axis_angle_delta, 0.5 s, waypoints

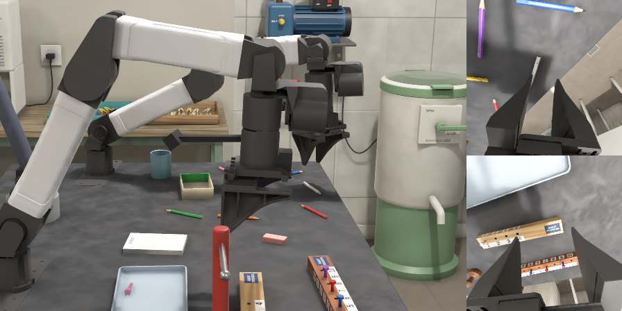R 398 -295 122, -4 -2 -100, -2 100 -2, 75. L 545 253 61, 8 -5 -100, 86 51 4, 33. Camera 476 -1400 540, -6 96 -28, 100 6 1

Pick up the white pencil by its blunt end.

left position: -0.4 -1.7 -2.1; rotation: 0.02 0.39 -0.92 7.2
